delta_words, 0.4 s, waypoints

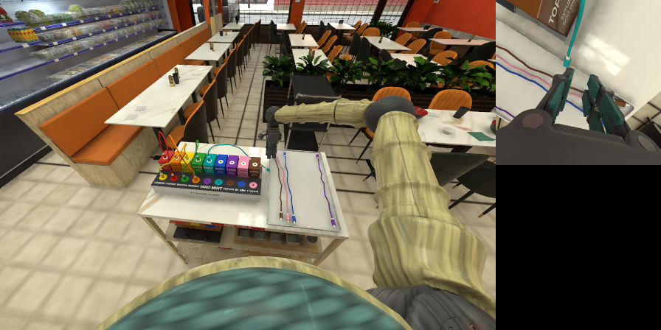R 134 684 752, 0 98 -21, -12 21 97, 27. Base. Head -11 46. Camera 1687, 0 72 70, 100 0 0

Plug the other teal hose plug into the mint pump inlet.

R down 25 near 20 tipnear 11 cw 3 tipleft 22 close 5 B500500500
